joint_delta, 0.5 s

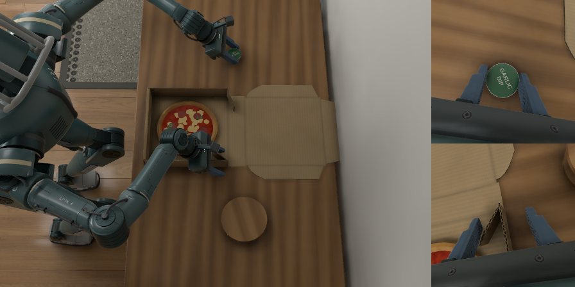R joints 105 32 -108 99 -116 65 77, 588 -119 38, 61 0 -79, -1 -100 0, 66. L joints 84 51 -85 91 -119 60 42, 636 271 20, 63 -5 -77, -7 -100 0, 45. Torso joints 259. Base. Camera 571 -728 1586, 0 40 -92, 100 0 0

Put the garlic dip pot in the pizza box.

R500500500500500500500499 L509500505502507511496497
